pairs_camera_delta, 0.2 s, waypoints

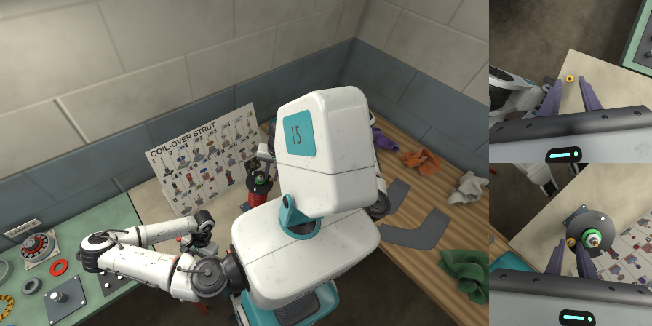R 107 55 1002, -3 60 80, -97 -19 12, 25. L -187 415 955, -20 85 48, -90 -35 24, 38. Base. Camera 1856, 2 -61 -80

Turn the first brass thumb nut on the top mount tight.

R: position x=-3 y=+3 z=-2 rotation rx=+0.5 ry=-13.5 rz=-18.3 grip=+1 | L: position x=+0 y=+0 z=+0 rotation rx=+0.6 ry=+0.2 rz=-0.2 | base forward=+0 left=+0 turn_left=+0.0
